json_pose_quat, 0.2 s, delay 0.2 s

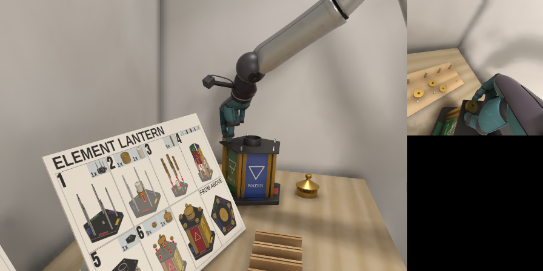R 584 -236 965, 0 0 -100, 45 -89 0, 14, tips 17 27 124, 15 67 125, 7 45 70, -10 42 62, -22 41 56. Base. Camera 432 821 1255, 20 -94 -26, -98 -21 3
{"arm": {"position": [0.584, -0.236, 0.965], "rotation": [0.002, -0.973, -0.231, -0.001], "gripper": 0.014, "thumb": [0.017, 0.027, 0.124], "index": [0.015, 0.067, 0.125], "middle": [0.007, 0.045, 0.070], "ring": [-0.010, 0.042, 0.062], "little": [-0.022, 0.041, 0.056]}, "base": [0.000, 0.000, 0.000]}

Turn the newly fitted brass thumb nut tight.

{"arm": {"gripper": 0.006, "thumb": [0.001, 0.033, 0.124], "index": [0.031, 0.060, 0.125], "little": [-0.021, 0.041, 0.055]}}
